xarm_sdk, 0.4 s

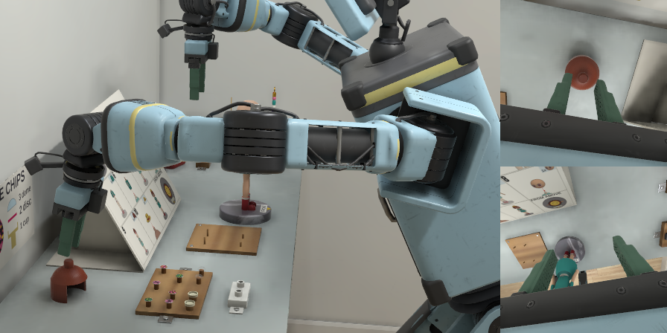R 521 -232 269, 0 0 -100, 1 -100 0, 80. L 660 318 99, 21 -2 -98, -7 -100 1, 33. Base. Camera 247 1615 657, 7 -95 -29, -100 -9 4
right.set_servo_cartesian([520.6, -232.2, 268.9, -180.0, -0.3, 0.3])
right.set_gripper_position(620)
left.set_servo_cartesian([660.0, 318.3, 99.1, 179.7, -12.1, -3.7])
left.set_gripper_position(255)
base.move(0.0, 0.0, 0.0)

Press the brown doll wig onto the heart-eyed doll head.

right.set_servo_cartesian([520.6, -232.1, 268.8, -180.0, -0.3, 0.3])
left.set_servo_cartesian([664.7, 317.8, 74.7, 180.0, -11.7, -3.3])
base.move(-0.1, -0.1, 0.0)
